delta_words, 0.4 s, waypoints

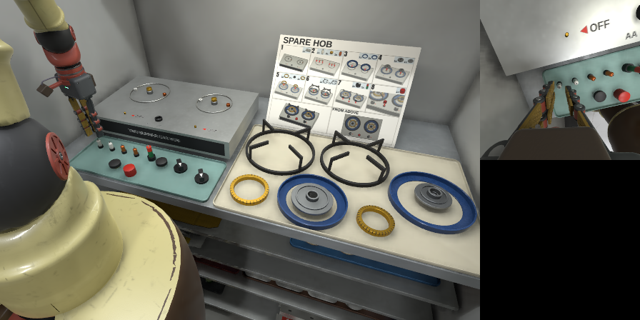R -453 497 722, 0 100 0, 86 0 -51, 24. Base. Camera 1381, -1 66 75, 100 1 0

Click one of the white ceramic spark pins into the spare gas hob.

R left 3 down 23 near 2 tipaway 0 B500500500
